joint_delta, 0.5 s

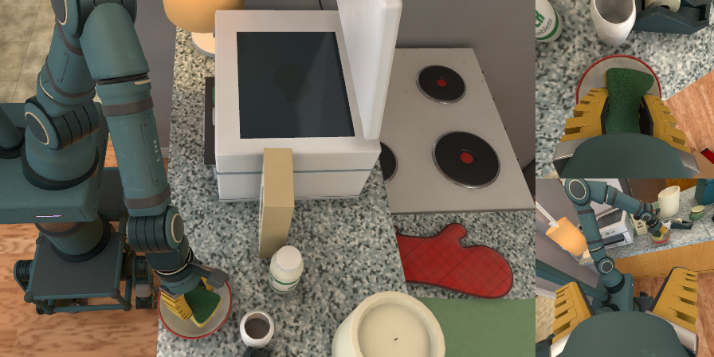R joints -25 -3 -16 99 44 95 102, 359 -86 436, -28 86 -43, 95 18 -27, 87. L joints 45 5 16 125 -49 26 60, 421 446 80, 29 22 -93, 78 -62 10, 38. Torso joints 191. Camera 636 525 893, -49 8 -87, 6 100 5

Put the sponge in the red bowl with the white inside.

L487540473514400462589526
